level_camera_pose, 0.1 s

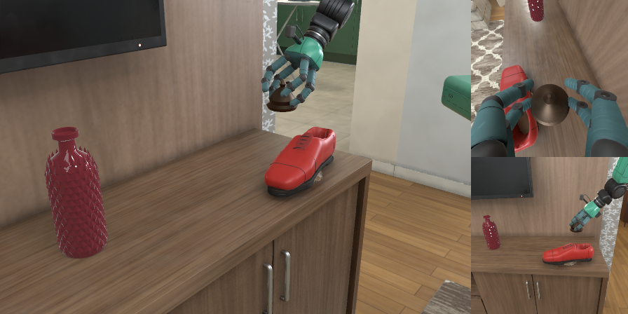R 101 280 1055, -56 72 -42, -61 -1 79, 48, tips 18 -32 146, 18 32 146, -18 36 147, -18 -36 147. Camera 1231, -1 39 92, 100 2 0
R525570514444572458439499579048t500500500i500500500m500500500r500500500

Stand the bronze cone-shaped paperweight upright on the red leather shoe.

R532572511447572455435500576048m500481496r500519496
